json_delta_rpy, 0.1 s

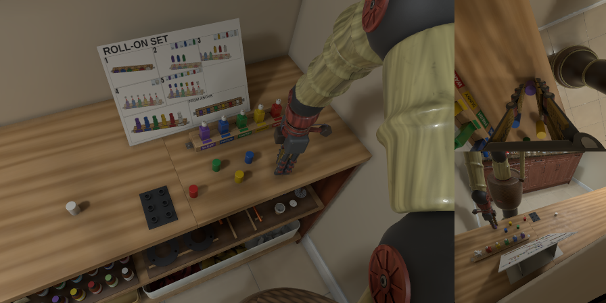R 540 138 35, 0 0 -100, -91 -41 0, 23. Base. Camera 11 172 796, 55 14 -82, 33 -94 6

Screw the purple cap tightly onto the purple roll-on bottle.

{"arm": {"position": {"x": 0.6, "y": 1.8, "z": 7.0}, "rotation": {"roll": -0.1, "pitch": 0.1, "yaw": 1.0}, "grip": 0.11}}
